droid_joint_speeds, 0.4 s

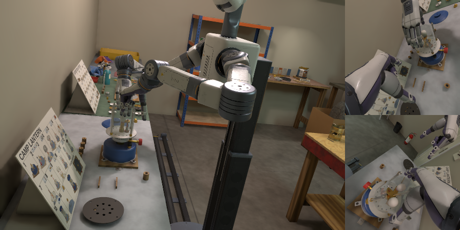R joints 47 22 -50 101 74 -83 -39, 469 4 1070, 4 0 -100, -15 99 -1, 96, tips 15 -21 118, 21 115 119, 4 115 120, -12 116 117, -28 113 96. L joints 63 73 -67 129 76 -56 10, 445 216 1133, 0 1 -100, -71 71 0, 70, tips 16 12 123, 15 -102 125, 7 -43 74, -10 -40 66, -22 -39 60. Torso joints 862. Base. Camera 513 1325 1538, -19 -92 -33, -98 14 15

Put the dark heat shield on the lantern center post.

[0.17, -0.02, 0.08, 0.07, 0.12, -0.16, 0.15, 0.00, 0.000, 0.000, 0.000, 0.000, 0.000, 0.000, 0.000, 0.000, 0.000, 0.000, 0.000, 0.000, 0.000, 0.000, 0.000, 0.00, 0.00, 0.00, 0.00, 0.00, 0.00, 0.00, 0.27, 0.000, 0.000, 0.000, 0.000, 0.000, 0.000, 0.000, 0.000, 0.000, 0.000, 0.000, 0.000, 0.000, 0.000, 0.000, 0.000, 0.000, 0.000, 0.000]
